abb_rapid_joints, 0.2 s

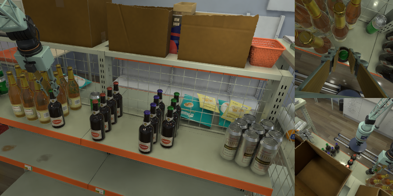R joints 2 22 99 -8 42 22, 840 -61 1183, 30 -10 -95, -32 -95 0, 29. Torso joints 91. Base. Camera -146 -315 1668, 85 -20 -49, -21 -98 4
MoveAbsJ [2.0,21.6,99.0,-8.1,42.0,22.1], vmax, fine, tool0;
g_MoveTo 28.7;
Set_torso [90.6];
Set_base [0.0,0.0,0.0];

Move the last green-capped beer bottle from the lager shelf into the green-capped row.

MoveAbsJ [2.0,20.4,96.8,-7.7,45.2,21.7], vmax, fine, tool0;
g_MoveTo 0.0;
Set_base [0.1,0.1,0.0];
